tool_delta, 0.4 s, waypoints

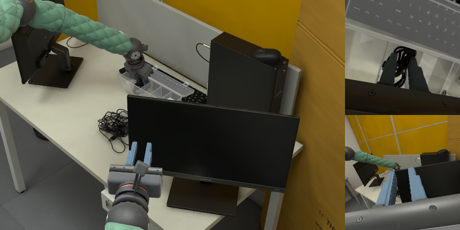R -59 818 863, 9 -4 100, 100 0 -9, 22. L -104 1309 1776, 19 96 21, 81 -3 -59, 20. Camera 1373, 1 64 77, 100 -1 0

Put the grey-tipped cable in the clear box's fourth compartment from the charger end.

R500500500500500500500 L497503508500501502502
